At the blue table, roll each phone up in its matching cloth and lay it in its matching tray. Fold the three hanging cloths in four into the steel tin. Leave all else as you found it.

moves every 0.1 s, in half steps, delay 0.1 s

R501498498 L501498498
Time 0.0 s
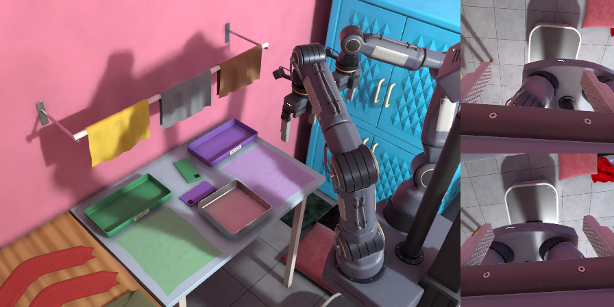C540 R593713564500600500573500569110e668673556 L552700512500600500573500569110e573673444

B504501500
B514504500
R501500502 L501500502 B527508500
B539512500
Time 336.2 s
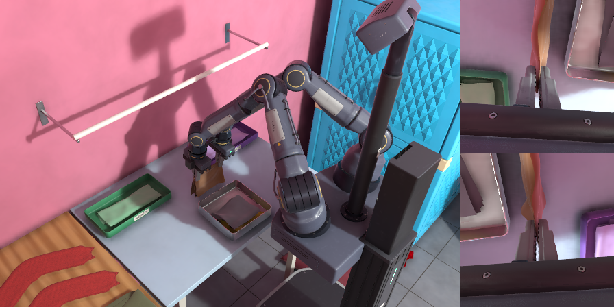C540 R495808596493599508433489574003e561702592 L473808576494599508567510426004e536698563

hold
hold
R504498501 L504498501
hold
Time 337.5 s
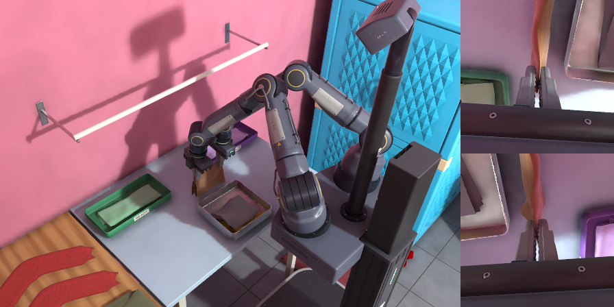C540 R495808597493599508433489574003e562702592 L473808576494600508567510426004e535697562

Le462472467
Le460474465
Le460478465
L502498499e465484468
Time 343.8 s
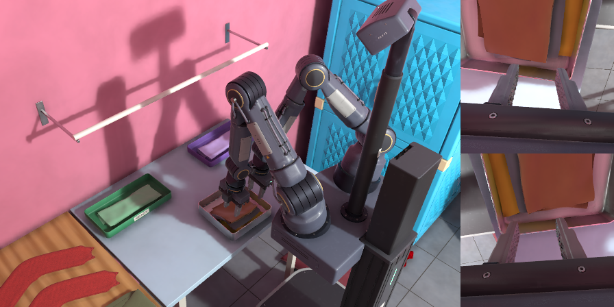C540 R529810562492599508433489573044e570683570 L506811540493599508567511427045e525675533

R493456527497500497500 L476454511496498499500
R489448536497500497510 L468446513495498497510
R489446544498498499500 L462444514495498497500
R489450544498498499503 L462450512498498499504
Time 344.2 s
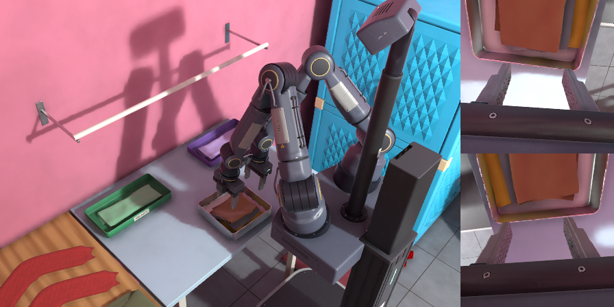C540 R527801568495600506432492573066e576679580 L500800543494600506568508427066e544674542

R492464533 L471464508
R495476520 L481478505
R499488511 L490490503
hold
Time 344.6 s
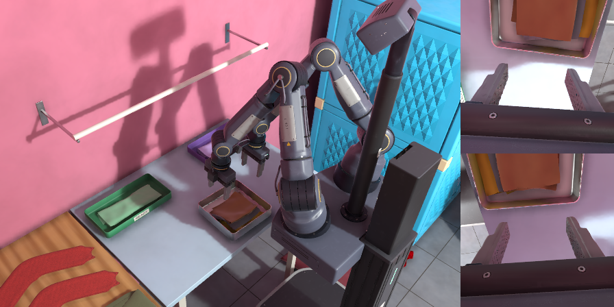C540 R525794575495600505431493572069e580677585 L494794545495600505569507428070e546674542

hold
hold
L502498499
hold
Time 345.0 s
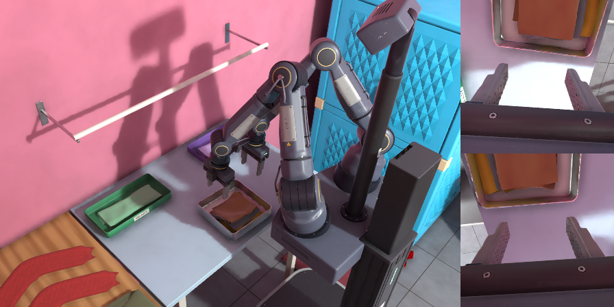C540 R525794575495600505431493572069e580677585 L494794545495600505568507427070e546674542

hold
hold
hold
hold
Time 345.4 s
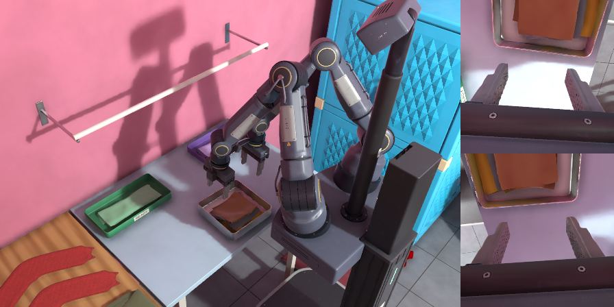C540 R525794575495600505431493572069e580678585 L494794545495600505568507427070e546674542

done
